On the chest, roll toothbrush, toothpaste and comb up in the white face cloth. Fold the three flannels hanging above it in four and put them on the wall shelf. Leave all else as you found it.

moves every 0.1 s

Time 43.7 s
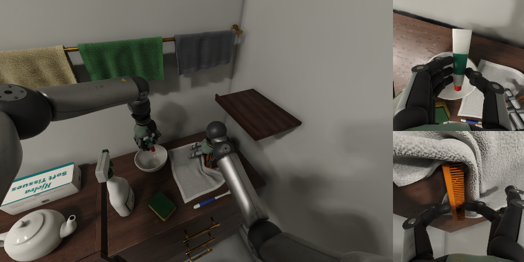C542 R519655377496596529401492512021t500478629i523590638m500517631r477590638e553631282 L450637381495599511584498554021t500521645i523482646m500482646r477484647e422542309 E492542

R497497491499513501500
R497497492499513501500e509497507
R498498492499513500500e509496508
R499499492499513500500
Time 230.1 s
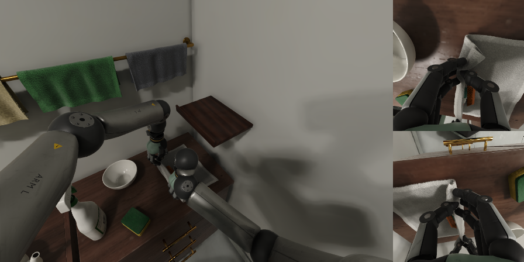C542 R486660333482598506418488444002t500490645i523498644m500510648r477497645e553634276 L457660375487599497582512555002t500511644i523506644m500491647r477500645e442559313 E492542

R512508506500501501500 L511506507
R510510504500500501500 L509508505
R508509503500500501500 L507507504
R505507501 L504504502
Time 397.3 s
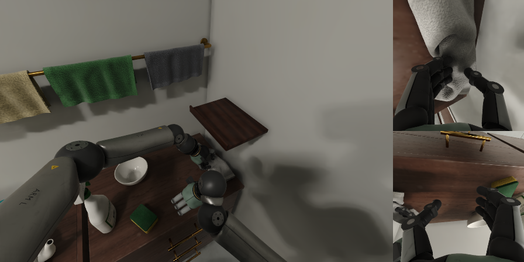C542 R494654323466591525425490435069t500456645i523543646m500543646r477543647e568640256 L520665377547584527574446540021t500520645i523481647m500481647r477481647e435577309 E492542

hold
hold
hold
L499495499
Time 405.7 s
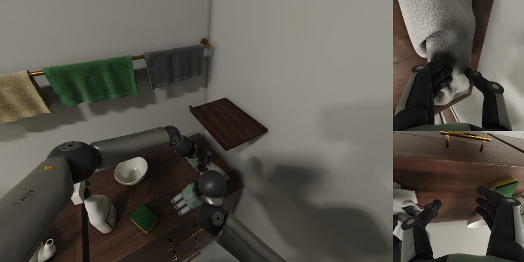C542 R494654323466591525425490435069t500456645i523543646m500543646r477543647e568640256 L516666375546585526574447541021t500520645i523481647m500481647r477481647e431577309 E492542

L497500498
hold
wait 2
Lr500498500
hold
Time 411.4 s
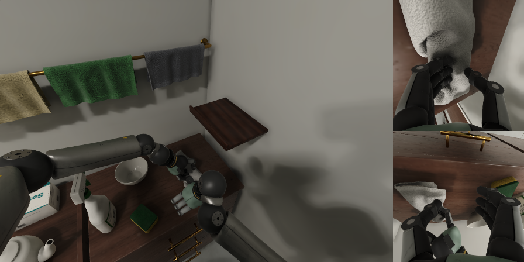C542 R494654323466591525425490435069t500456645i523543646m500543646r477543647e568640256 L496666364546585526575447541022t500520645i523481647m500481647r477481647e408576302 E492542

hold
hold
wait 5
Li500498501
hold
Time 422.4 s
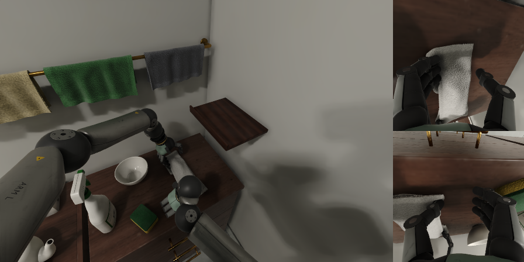C542 R481670325471594520421488440055t500462645i523535646m500535647r477536647e552640254 L474667386527595515583469546070t500545645i523457647m500457647r477457647e429569311 E492542

L500495500500500500500t500507500i500489500m500489500r500492499
Rt500502501 L500489499500500501500t500510500i500485499m500484499r500488499
L501483497500500502500t500512500i500482499m500482499r500485500
R500500498 L503480495499501503500t500512500i500485499m500481498r500488500
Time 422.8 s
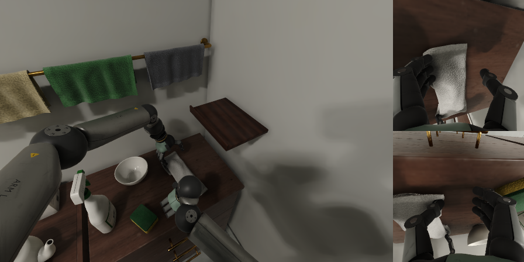C542 R482670325471594520420488440055t500462645i523535646m500535647r477536647e553640253 L474663386525596515584471546093t500553645i523442647m500442647r477445646e429566311 E492542

L505480492498501503500t500511500i500494500m500491499
Rt500502500 L506481489497500504500i500501500m500501500
L508483486496500504500t500504500
L510486484496500504500m500504501
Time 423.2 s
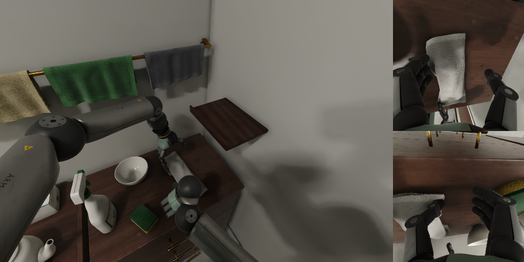C542 R482670325471594520420488441055t500463645i523535646m500535647r477536647e553640254 L477654381519598510586478547109t500563645i523438646m500437646r477438646e430560312 E492542

L510490483496500505500
L508492485496500504500
L506495488497501503500
L504497492498501502500
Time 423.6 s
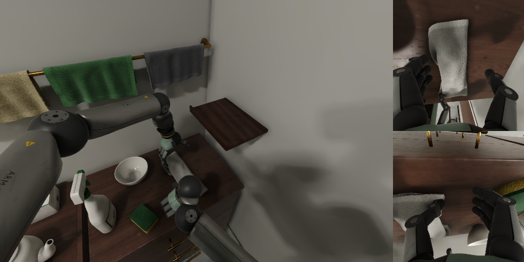C542 R481670325471594520420488441054t500463645i523535646m500535647r477536647e553640254 L480652375514599505587486547108t500564645i523438646m500438647r477438646e432557312 E492542

Rt500502499 L502498496
hold
Rt500501499
hold
R500497499t500504500i500497500m500497500r500496500 Lt500497500i500504501m500503500r500505501
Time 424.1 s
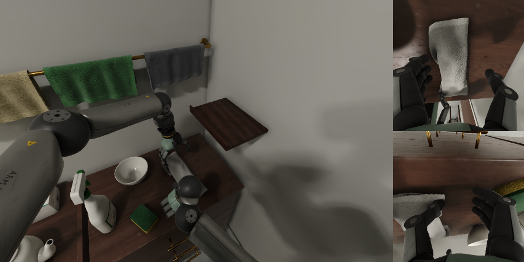C542 R482670324471594520420488441054t500464644i523535646m500535647r477536647e553640253 L481651375514599504587486547108t500564645i523438646m500438647r477438646e433557312 E492542

R500492499t500501500i500499500m500499500r500499500e501498512 L501500499t500494500i500508501m500507500r500508501
R499486500t500506500i500497500m500497500r500497500e505497520 L502501499500500501500t500491500i500511500m500510500r500511500
R499480502499500499500t500502501r500498500e507495524 L502502499500500502500t500490500i500511500m500511500r500512500
R502478504499500498500t500503500e508494527 L502502499500500503500t500492500i500510500m500511500r500511500
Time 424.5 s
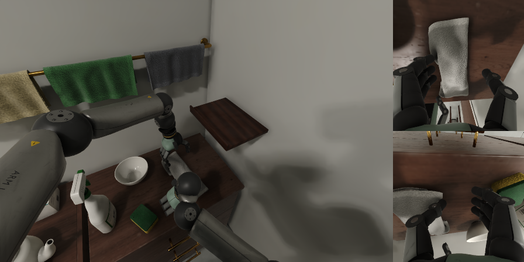C542 R481666324471594519420488441049t500467644i523533646m500533647r477533647e556639261 L481652375513599504587487547094t500558645i523447647m500446647r477447647e435557312 E492542

R504479507500500498500t500508498i500495499m500495499r500494499e506493525 L503502500499499504500t500494500i500510500m500511500r500511500
R508484511500500498500t500501500i500500501m500499500r500499500e504495519 L504504500499499504500t500494500i500511500m500511500r500511500
R513491514500500498500i500499500m500499500r500499500e502497510 L504505499500500504500t500492500i500512500m500512500r500512500
R517497515501501499500t500497501e503498505 L503507499500500503500t500491500i500512500m500512500r500512500
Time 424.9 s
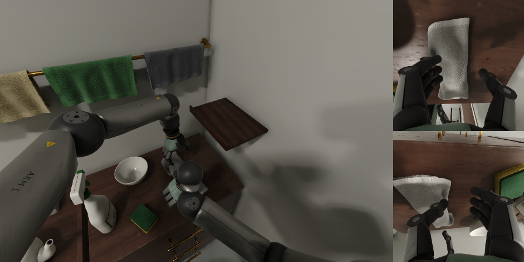C542 R485658330475595519420491441043t500470644i523531647m500531646r477530647e559637270 L482654375506600503587493548071t500549645i523461647m500461647r477462647e442558313 E492542

R518498515501502499500e503499503 L503507500500500502500t500490500i500511500m500511500r500506500
R518498515501501498500e502499503 L504508500t500491500i500505500m500505500r500505500
R517499516501501498500e501499504 L503508500t500491500i500504500m500504500r500504500
R517500517500501498500 L502508500t500490500
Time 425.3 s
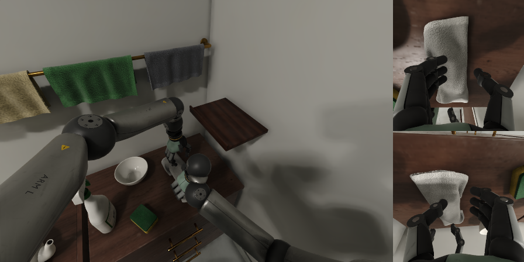C542 R492658336477595521419493442044t500469645i523530646m500531646r477530647e561636271 L484658376505600503588495548053t500540645i523470647m500470647r477469647e447561313 E492542

R516501517500501498500 L501507500t500499500r500501500
R514503517501502497500 L501506499t500496498i500504499m500504499r500504499
R512507516500502497500 L501505498t500497500i500501500m500501500r500501500
R509508513500501497500 L501503498t500498500
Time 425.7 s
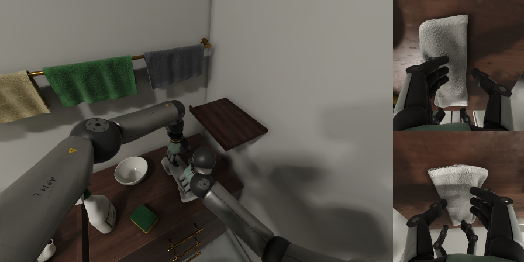C542 R499660345481596521417496444044t500469645i523530646m500531646r477530647e560635273 L484661376505600503588495548043t500534645i523473646m500473646r477473646e449563312 E492542

R506507510500500498500 L500502499t500496500i500501500m500501500r500501500
R504505506500500498500 Lt500499500i500499500m500499500r500499500
R502502502 L500500498t500499500i500500499m500499500r500499500
Lt500498500i500499500m500499500r500499500
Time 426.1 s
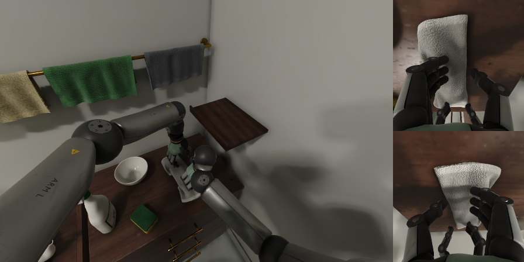C542 R501662348484597521417498444044t500469645i523530646m500531646r477530647e559635273 L485662377505600503588495548042t500532645i523473647m500472646r477472647e450564312 E492542

hold
Lt500498500
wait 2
L498499498
hold
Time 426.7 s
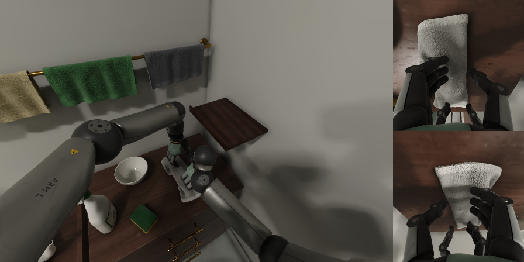C542 R501662348484597521417498444044t500469645i523530646m500531646r477530647e559635273 L484662376505600503588495548040t500530645i523472647m500472646r477472647e450564312 E492542

hold
hold
R499500498t500496500i500504500m500503500r500504500 L499500497t500503500i500496500m500496500r500496500
R498501498t500492500i500507500m500507500r500507500 L498501497t500507500i500493500m500493500r500493500
R497502498i500507500m500507500r500507500 L497503497
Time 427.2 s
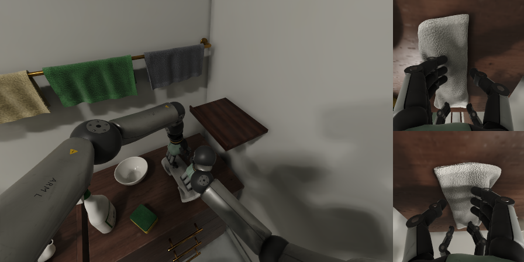C542 R501663348484597521417498444050t500466645i523533646m500533646r477533647e559635273 L484663376505600503588495548045t500532645i523469647m500469646r477469647e449564312 E492542

R497504497 L497505497
R498505498 L498506497t500502500
R499506499 L499506497
R500506499 L500506498
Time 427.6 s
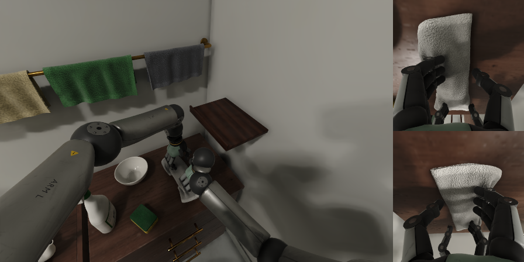C542 R500665348484597521417498444059t500461645i523538646m500537646r477537646e557636271 L483665376505600503588495548053t500536645i523466647m500466646r477466646e449565312 E492542

R500506498 L500505498
R500504499 L500504498
R500503499 L499503499
hold
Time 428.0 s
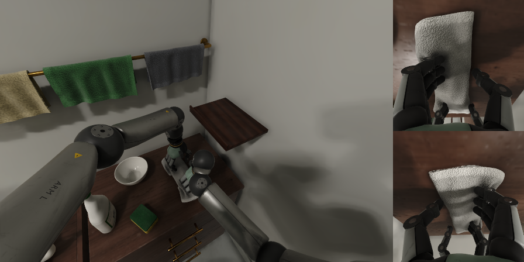C542 R500667348484597521417498444059t500461645i523538646m500537646r477537646e556636270 L483668376505600503588495548053t500536645i523465647m500465646r477465646e450567312 E492542

L500500498
Li500499500
hold
Rt500502500i500499500m500498500r500498500 Lt500498500i500502500m500502500r500502500
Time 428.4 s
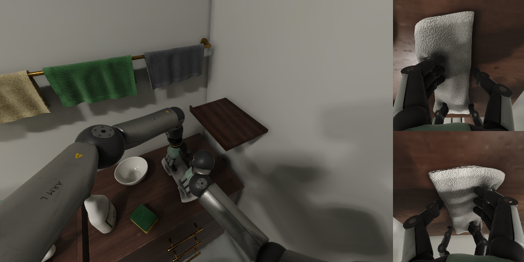C542 R500668348484597521417498444059t500461645i523538646m500537646r477537646e556637269 L483668376504600503588495548053t500536645i523465647m500465646r477465646e450567312 E492542

Rt500505500i500495500m500495500r500495500 L500500498500500501500t500495500i500505500m500505500r500505500
R500500499499500501500
R500500499499500502500t500505500i500495500m500495500r500495500 L500500499499500502500t500495500i500505500m500505500r500505500
R500501499499500502500t500505500i500495500m500495500r500495500 L500501499499500502500t500495500i500505500m500505500r500505500
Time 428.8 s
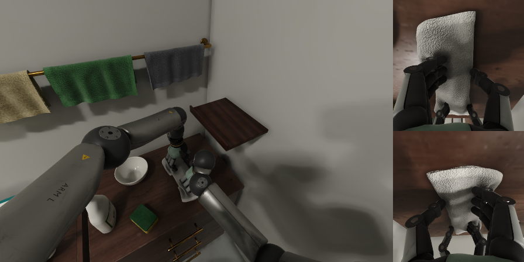C542 R500668348482596520417496444049t500466645i523533646m500532646r477532647e555637269 L484668376502600501588498548043t500531645i523470647m500470646r477469647e454568312 E492542

R501501500499500502500t500505500i500495500m500495500r500495500 L500501498499500502500t500495500i500505500m500505500r500505500
Rt500505500i500495500m500495500r500495500 L499500498499500503500t500495500i500505500m500505500r500505500
R500500499499500501500t500505500i500495500m500495500r500495500 L501499499499500502500t500495500i500505500m500505500r500505500
Rt500505500i500495500m500495500r500495500 L501499499499500501500t500495500i500505500m500505500r500505500
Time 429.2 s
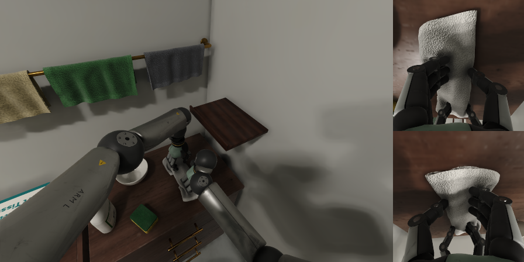C542 R500668348480596518417493444038t500471645i523528646m500527646r477527647e552637267 L483668376499600499588501548033t500526645i523475647m500476647r477474647e461570310 E492542

Rt500505500i500496500m500495500r500495500 L500500498500500501500t500494500i500505500m500505500r500505500
Rt500505500i500496500m500495500r500495500 Lt500494500i500505500m500505500r500505500
Rt500505500i500496500m500495500r500495500 Lt500494500i500505500m500505500r500505500
Rt500505500i500496500m500495500r500495500 Lt500494500i500505500m500506500r500505500
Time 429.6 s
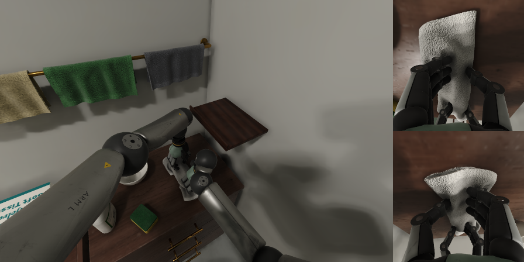C542 R500668348480596518417493444028t500476645i523523646m500522647r477522647e552637267 L484668376498600499588502548026t500523646i523480647m500479647r477478647e464570309 E492542

Rt500505500i500496500m500495500r500495500 Lt500493500i500506500m500506500r500506500
Rt500505500i500496500m500495500r500494500 L499500497t500498499i500506500m500507499r500506500
Rt500505500i500496500m500495500r500494500 Li500506500m500508499r500506500
Rt500506500i500496501m500494500r500494500 Li500507499m500508499r500507499
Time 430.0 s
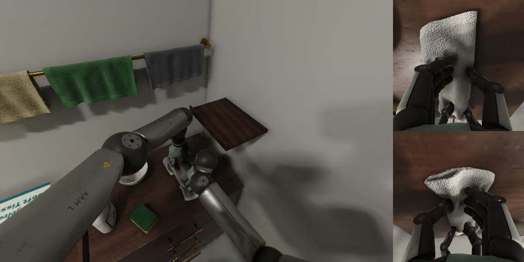C542 R500668348480596518417493444020t500480645i523520646m500518647r477517647e552637267 L484668376498600499588502548022t500523646i523485647m500483648r477482648e464570310 E492542

Ri500495500m500494499r500493499 Li500507499m500507499r500507499
Rt500506499i500495500m500493499r500493499 Li500507499m500508499r500507499
Rt500507499i500494499m500493499r500492499 Lr500507499
Rt500502499i500494500m500493499r500493499 Lt500497499i500506499m500508499r500507499
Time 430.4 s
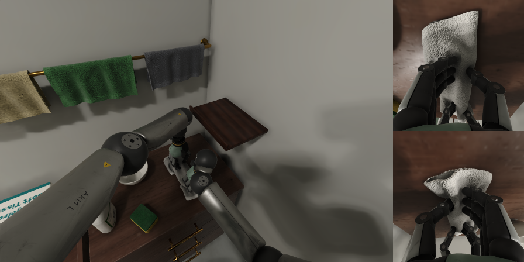C542 R500668348480596518417493444015t500482646i523515647m500515648r477513648e552637267 L483668376498600500588502548020t500525646i523490647m500487648r477487647e464570310 E492542

Ri500494500m500493499r500492499 Lt500497499i500506499m500508499r500507499
Ri500495500m500492499r500492499 Lt500497499i500506499m500508498r500507499
Ri500494500m500492499r500492499 Lt500497499i500506499m500503498r500507499
Ri500493499m500492498r500491498 Lt500497499i500506499r500507499
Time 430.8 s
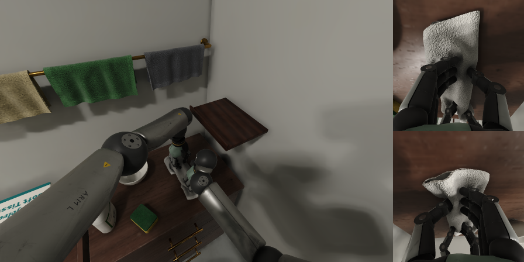C542 R500668348480596518417493444014t500479646i523510648m500511648r477509649e552637268 L483668377498600500588502548019t500526646i523493647m500490647r477491648e464570310 E492542

Rt500503499i500493499m500491498r500490498 Li500506499r500507499
Ri500493499m500496498r500495498 Li500502499r500503498
Ri500494500 Lt500492498i500503498m500504499r500505498
Rt500504499i500494500 Lt500488496i500505497m500506498r500506497
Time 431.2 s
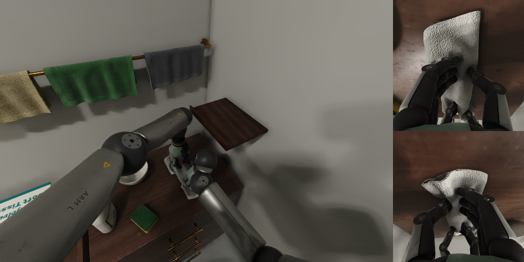C542 R500668348480596518417493444014t500478646i523505648m500509648r477508648e552637268 L483668377498600500588502548018t500526646i523494647m500491647r477492648e464570310 E492542

Rt500507497i500498498m500494498r500492497 Lt500486496i500506497m500507498r500508497
Rt500511496i500497497m500492497r500490496
Rt500514495i500496497m500491497r500489496 Lr500507497
hold
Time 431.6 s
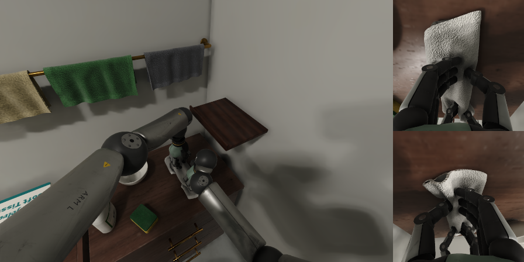C542 R500668348480596518417493444008t500481645i523503646m500506647r477506648e552637268 L483668377498600500588502548014t500523645i523496646m500491647r477492647e464570310 E492542

hold
Li500504499r500507497
hold
hold
hold
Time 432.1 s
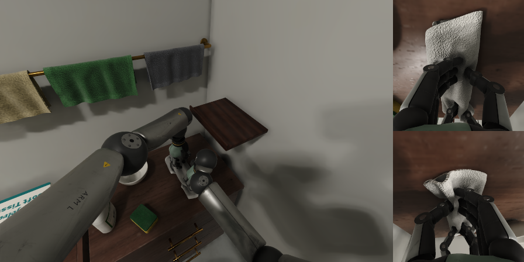C542 R500668348480596518417493444006t500482645i523502646m500506647r477505648e552637268 L483668377498600500588502548012t500521644i523499645m500492647r477493647e463570310 E492542

hold
Li500502499
hold
hold
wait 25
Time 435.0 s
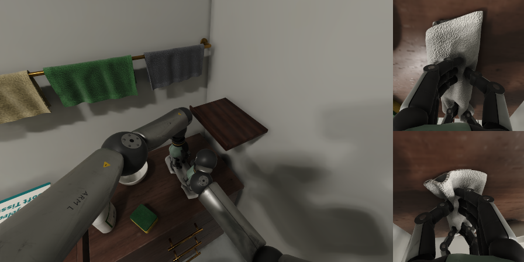C542 R500668348480596518417493444005t500483645i523502646m500506647r477505648e552637268 L483668377498600500588502548011t500521644i523499645m500492647r477493647e463570310 E492542

hold
Lm500506498
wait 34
R500500499 L499500497
R500498499 L500498497500500499500
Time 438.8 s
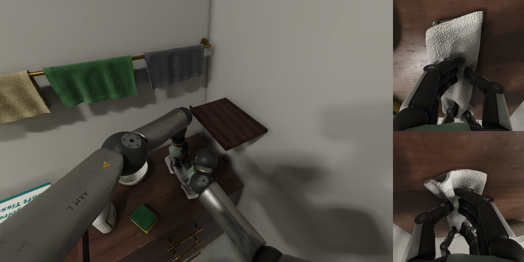C542 R500668348480596518417493444005t500483645i523502646m500506647r477505648e552637268 L483668377498600500588502548011t500521644i523499645m500492647r477493647e463570310 E492542

R500495500i500498499 L500496497
R500493500501501499500 L499494497501500499500t500493498i500502500r500506498
R500491499i500498499 L500491497501500498500m500505498
R499490498501500500500 L499490497501500498500t500494498i500502500m500505498r500505499
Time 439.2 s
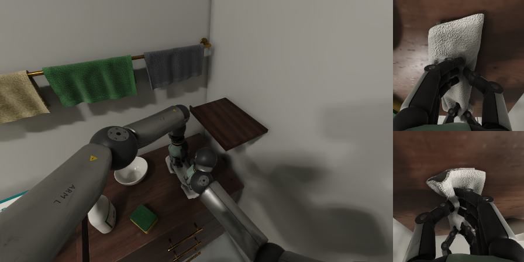C542 R500666348481596519417494445003t500484644i523501645m500505646r477501646e555636269 L484666376500600500588500548005t500517644i523501645m500494646r477496646e457567311 E492542

R500490499501500499500m500494498e505497509 L499490498501500498500t500494498m500505498
R500491499502500499500e506496510 L500491498501499498500i500502499r500504499
R500491499r500498499 L500491498501499498500t500494498m500506498
R500491499 L500491498501500498500
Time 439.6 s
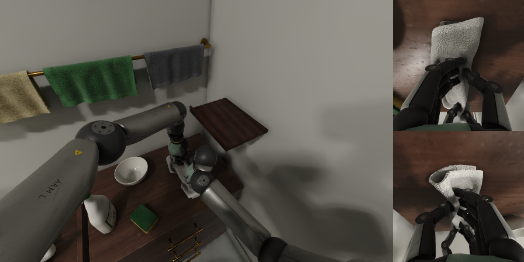C542 R500662348482596521417496445003t500485644i523500645m500506647r477498645e558635272 L484662376503600502588496548004t500516643i523502645m500494646r477500645e450564312 E492542

R500491499501500499500i500499500 L500491498501500498500r500502499
R500491499 L500491498501500498500
R500493499 L500493498i500502500
R500495499t500508497 L500496498
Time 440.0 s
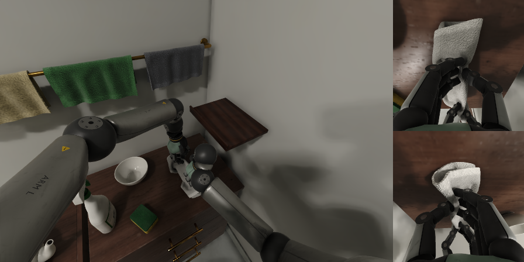C542 R501659348483596522417498445003t500485644i523499645m500506647r477498645e560635275 L484659376506600503588493548003t500516643i523502645m500495646r477500645e446562313 E492542

R500497499 L500497498
R500498499501500500500
Lr500502499
hold
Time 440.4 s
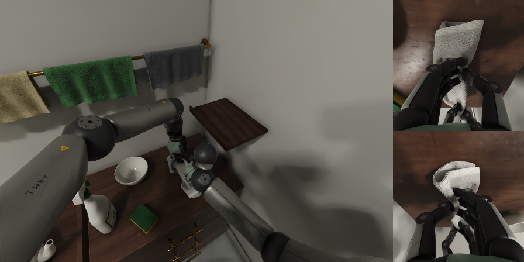C542 R501658348483596522417498444003t500485644i523499645m500506647r477498645e561634275 L484658376506600503587494548003t500516643i523503645m500495646r477501645e446561313 E492542

hold
hold
R498499498500500499500 L499500498501500499500
R496498497501500498500 L498500497t500494498
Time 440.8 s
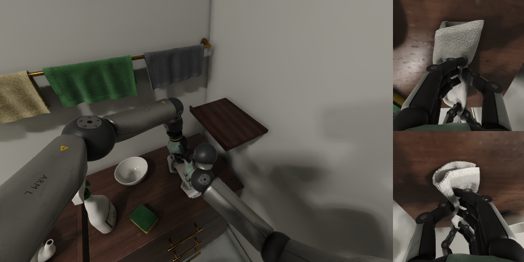C542 R500658348483596522417498445003t500485644i523499645m500506647r477498645e561634276 L484658376506600503588493548003t500516643i523503645m500495646r477501645e445561313 E492542

R494497497502500497500 L496500496501500498500
R493497496503500497500 L495499496502500497500
R492498495502500497500 L494500496502500497500
R492498495502500497500 L494501495502500496500
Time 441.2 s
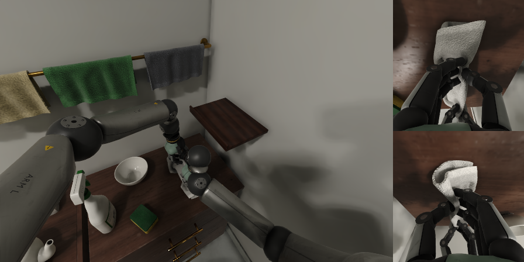C542 R497657346488596525417504445003t500485644i523499645m500506647r477498645e563633279 L482659375510599506587489548003t500516643i523503645m500494646r477501645e438561312 E492542

R493499496503500496500 L495501495502500496500
R492500496502500496500 L495502496502500497500
R492501496502500497500 L496502496501500497500
R493503495502500497500 L497503496501500497500
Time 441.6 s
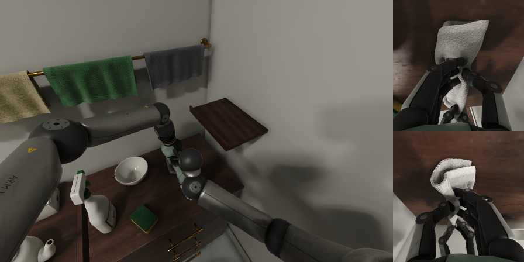C542 R494658345493596528417511445003t500485644i523499645m500506647r477497645e564631283 L480660374515599508586483547003t500516643i523503645m500494646r477501645e430562311 E492542

R494504496502500497500 L497504496502500497500
R494505496502500497500 L497504497502500497500
R495505497501500497500 L497504497
R495505497501500497500 L497505497501500498500
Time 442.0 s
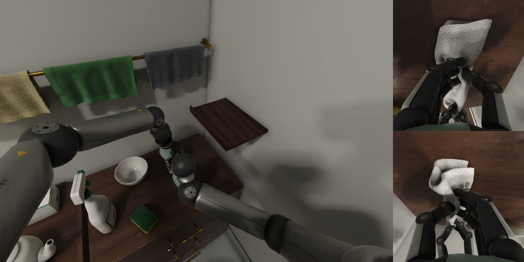C542 R492660344498595531418516445003t500485644i523499645m500506647r477497645e564629286 L479662373518598510586479547003t500516643i523503645m500494646r477501645e425564310 E492542

R495506497501500498500r500499500 L498504497501500498500
R496506497501500498500 L498503497501500498500
R497504497501500498500 L499502498
R497502498m500493497 L499502498
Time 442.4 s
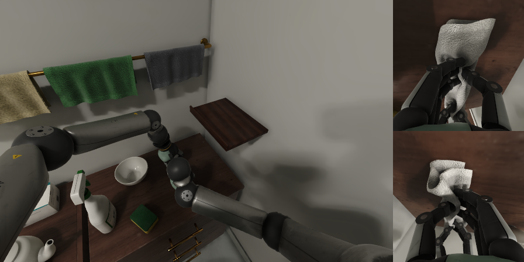C542 R490663343502595532418520446003t500485644i523499645m500506647r477497645e563629287 L478664373521597512585476547003t500516643i523503645m500494646r477501645e422566309 E492542

Ri500499500
R500500499
hold
hold
